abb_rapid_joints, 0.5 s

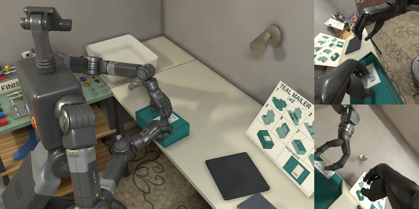R joints -12 32 -34 127 102 41 -102, 407 -160 889, 87 -8 -48, 49 19 85, 16, tips 15 31 125, 21 62 125, 4 63 126, -13 63 121, -27 65 109. L joints 60 24 -66 92 72 -67 -22, 455 -5 841, 0 5 -100, -18 98 5, 41, tips 15 -19 124, 21 -74 125, 4 -78 126, -12 -75 122, -28 -77 109. Torso joints 286. Base. Camera -191 -1135 1894, 39 69 -60, 86 -51 -2
T_ROB_R: MoveAbsJ [-12.2,31.7,-33.9,127.2,102.0,41.3,-102.4], vmax, fine, tool0;
T_ROB_R: g_MoveTo 16.2;
T_ROB_R: Set_thumb [14.8,31.3,124.6];
T_ROB_R: Set_index [20.6,62.4,125.4];
T_ROB_R: Set_middle [3.5,62.6,125.6];
T_ROB_R: Set_ring [-12.8,62.8,121.1];
T_ROB_R: Set_little [-27.4,65.2,109.0];
T_ROB_L: MoveAbsJ [59.5,24.3,-66.3,92.4,72.2,-66.5,-22.2], vmax, fine, tool0;
T_ROB_L: g_MoveTo 41.4;
T_ROB_L: Set_thumb [15.0,-19.5,124.4];
T_ROB_L: Set_index [21.1,-73.9,125.0];
T_ROB_L: Set_middle [4.0,-77.8,126.3];
T_ROB_L: Set_ring [-12.3,-75.0,121.9];
T_ROB_L: Set_little [-27.5,-77.1,109.2];
Set_torso [285.9];
Set_base [0.0,0.0,0.0];

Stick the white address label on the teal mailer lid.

T_ROB_R: g_MoveTo 16.0;
T_ROB_R: Set_thumb [14.4,31.5,124.6];
T_ROB_R: Set_ring [-12.9,62.9,121.1];
T_ROB_R: Set_little [-28.0,64.7,109.0];
T_ROB_L: MoveAbsJ [57.8,25.8,-67.2,98.6,69.5,-67.0,-17.3], vmax, fine, tool0;
T_ROB_L: g_MoveTo 40.4;
T_ROB_L: Set_thumb [15.0,-19.3,124.9];
T_ROB_L: Set_index [21.1,-74.6,125.0];
T_ROB_L: Set_middle [4.5,-75.9,126.0];
T_ROB_L: Set_ring [-12.3,-74.8,121.9];
T_ROB_L: Set_little [-27.7,-77.5,109.3];
Set_base [0.1,0.1,0.0];
